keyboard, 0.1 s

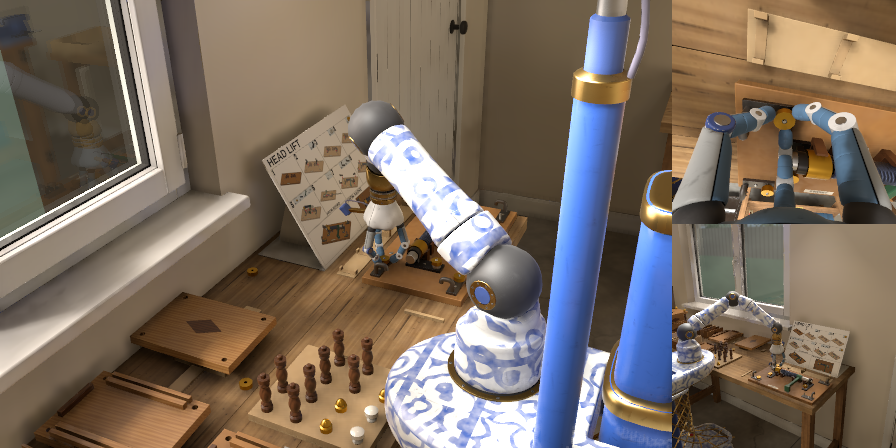R 72 850 1406, 0 100 0, 73 1 68, 25, tips 0 -20 145, 18 9 146, -17 12 146. Base. Camera 893, -2 47 88, 100 5 0

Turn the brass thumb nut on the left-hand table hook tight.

> a1 f1 q13 x1
